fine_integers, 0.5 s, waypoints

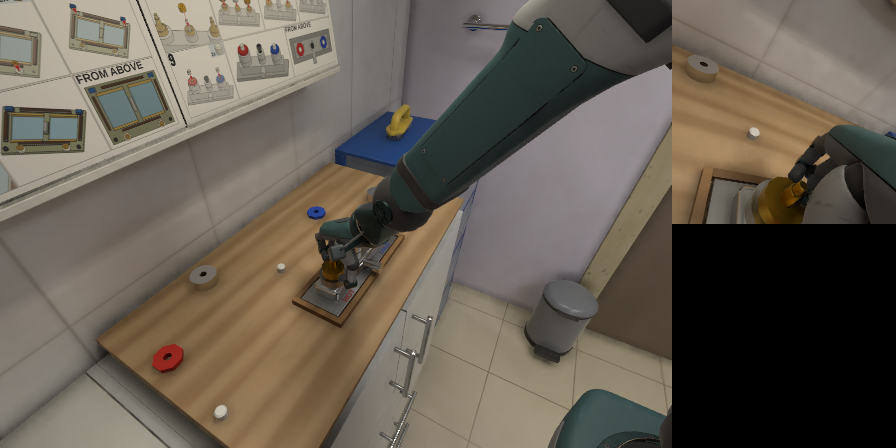R 509 -141 109, 7 11 -99, 87 -50 0, 30, tips 16 16 107, 16 78 108, 6 44 75. Base. Camera 268 228 553, 43 -67 -61, -85 -52 -2
50941,-14064,10887,-26583,-15426,-1774,2973,1551,1614,10687,1589,7783,10775,627,4391,7512,0,0,0

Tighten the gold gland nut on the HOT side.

50901,-14073,10982,-25991,-17140,-661,2565,1651,2014,10687,1689,7283,10775,617,4379,7476,2,0,6
